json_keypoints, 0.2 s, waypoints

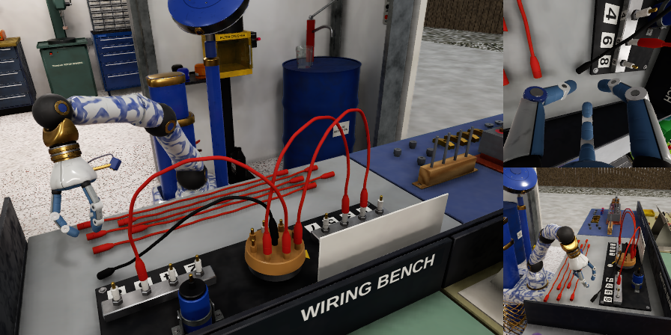R 494 -342 130, 37 5 -93, 84 -44 31, 39, tips 0 -27 146, 24 14 147, -24 14 147. Base. Camera 1258 -283 592, -82 36 -45, 42 91 -4
{"arm": {"points": [449.8, -348.0, 240.9, 469.6, -329.6, 120.4, 518.9, -355.3, 138.8], "thumb": [0.0, -26.9, 146.4], "index": [23.9, 13.5, 146.9], "middle": [-23.7, 13.9, 146.8]}, "base": [0.0, 0.0, 0.000]}

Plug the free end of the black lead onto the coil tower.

{"arm": {"points": [459.9, -367.8, 210.5, 482.6, -338.1, 92.7, 529.2, -370.4, 108.2], "index": [24.5, 14.2, 146.6], "middle": [-24.2, 13.4, 146.5]}, "base": [0.1, 0.0, 0.000]}
